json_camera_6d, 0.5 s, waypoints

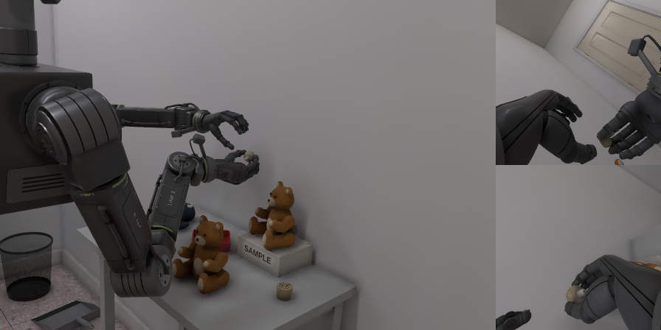R 3 -23 1173, 47 -43 77, 84 50 -23, 21, tips 12 22 104, 18 55 105, 3 56 105, -10 50 102, -23 51 92. L -33 -71 1198, 65 70 -29, -43 65 62, 46, tips 13 -11 105, 17 -69 106, 4 -69 105, -10 -69 102, -23 -71 92. Base. Camera 562, 6 -97 -25
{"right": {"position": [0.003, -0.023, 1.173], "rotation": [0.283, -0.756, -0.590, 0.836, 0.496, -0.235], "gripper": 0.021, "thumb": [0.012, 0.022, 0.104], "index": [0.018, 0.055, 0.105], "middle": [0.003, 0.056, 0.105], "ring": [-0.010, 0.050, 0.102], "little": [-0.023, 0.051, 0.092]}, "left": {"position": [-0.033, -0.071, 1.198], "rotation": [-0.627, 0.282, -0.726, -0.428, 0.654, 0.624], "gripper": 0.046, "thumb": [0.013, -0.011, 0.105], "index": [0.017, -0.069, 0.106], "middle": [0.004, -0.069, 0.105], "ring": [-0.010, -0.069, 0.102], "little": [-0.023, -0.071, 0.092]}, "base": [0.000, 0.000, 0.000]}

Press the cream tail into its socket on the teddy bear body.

{"right": {"position": [0.005, -0.022, 1.172], "rotation": [0.283, -0.757, -0.590, 0.836, 0.496, -0.235], "gripper": 0.007, "thumb": [0.013, 0.037, 0.100], "index": [0.017, 0.047, 0.102], "middle": [0.003, 0.049, 0.103], "ring": [-0.010, 0.050, 0.102], "little": [-0.023, 0.052, 0.092]}, "left": {"position": [-0.033, -0.070, 1.197], "rotation": [-0.626, 0.280, -0.728, -0.429, 0.656, 0.621], "gripper": 0.046, "thumb": [0.013, -0.010, 0.104], "index": [0.017, -0.069, 0.106], "middle": [0.004, -0.069, 0.105], "ring": [-0.010, -0.069, 0.102], "little": [-0.023, -0.071, 0.092]}, "base": [0.000, 0.000, 0.000]}
